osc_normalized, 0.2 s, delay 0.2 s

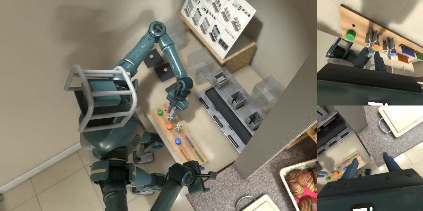R 409 -238 332, 42 6 -90, 17 -99 1, 72. L 281 153 103, -38 -34 -86, 68 -73 0, 26. Base. Camera 342 -406 1392, -9 42 -90, 99 -1 -11

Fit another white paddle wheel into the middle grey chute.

[0.000, 0.000, 0.000, 0.000, 0.000, 0.000, -0.32, -0.002, -0.002, -0.002, 0.000, 0.000, 0.000, 0.54, 0.000, 0.000, 0.000]
